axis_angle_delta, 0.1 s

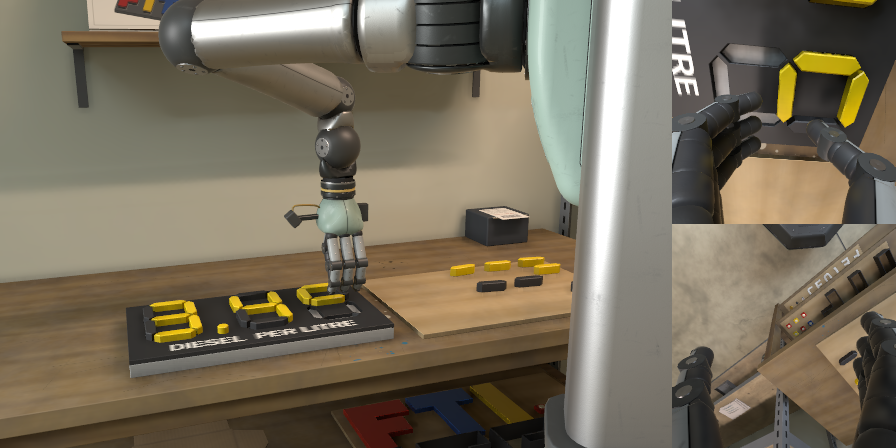R 396 -144 277, 0 0 -100, 0 100 0, 126, tips 0 -75 145, 23 74 147, 0 74 147, -23 74 147. L 362 457 72, 0 0 -100, 81 59 0, 40, tips 0 30 144, 23 -28 146, 0 -28 146, -23 -28 146. Base. Camera -683 144 425, 93 28 -23, 29 -96 -1

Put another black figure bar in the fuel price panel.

right position: 0.1 0.0 0.0
left position: 2.9 -3.7 0.4; rotation: -0.03 0.02 -1.00 1.6; gripper: 4.1; thumb: 0.0 0.0 0.0; index: 0.0 0.0 0.0; middle: 0.0 -0.1 0.0; ring: 0.0 0.1 0.0
base: 0.0 0.0 0.0
